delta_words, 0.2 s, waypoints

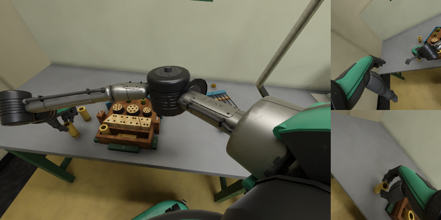R -348 418 289, 0 100 -1, -24 1 97, 23, tips 15 29 124, 24 67 125, 5 67 125, -10 42 56, -22 42 51. L -464 107 89, 0 100 0, 32 0 -95, 96, tips 15 12 123, 21 -106 124, 4 -106 125, -13 -107 122, -28 -104 102. Base. Head -28 43. Camera 504, 3 74 67, 100 -5 0

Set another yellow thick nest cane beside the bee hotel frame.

R right 1 up 44 tipaway 0 close 14t501509498i499494499m500494498r500502499l501499500 L right 0 tipaway 0 B500499500
